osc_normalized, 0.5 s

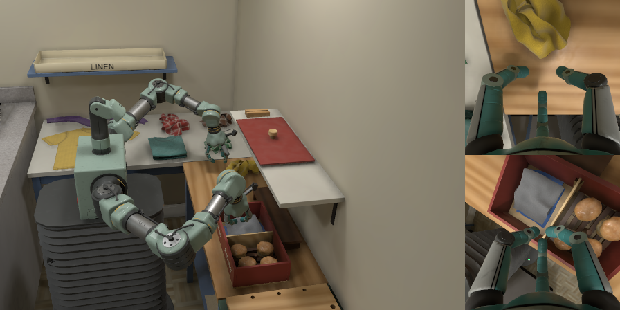R 487 -259 161, 24 39 -89, 0 -92 -40, 13, tips 0 -14 146, 13 7 146, -13 7 146. L 540 313 83, 20 0 -98, 48 -87 10, 52, tips 0 34 146, 29 -17 147, -29 -17 147. Base. Camera 127 -1540 1156, 22 85 -49, 97 -22 4

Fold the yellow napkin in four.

[0.000, 0.000, 0.000, 0.000, 0.000, 0.000, 0.82, 0.000, 0.000, 0.000, 0.000, 0.000, 0.000, 0.000, 0.000, 0.000, 0.153, 0.025, -0.134, 0.001, 0.085, -0.001, 0.28, 0.000, 0.000, 0.000, 0.000, 0.000, 0.000, 0.000, 0.000, 0.000, 0.000, 0.000, 0.000]
